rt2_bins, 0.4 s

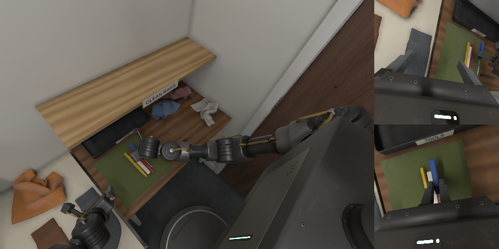R 574 -12 63, 47 -1 -88, -1 -100 0, 14. L 493 232 119, 58 -21 -79, 0 -97 26, 110. Camera 224 172 868, 30 -49 -82, -73 -67 13

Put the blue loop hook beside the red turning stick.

0 127 143 105 128 128 128 239 128 128 128 128 128 128 0
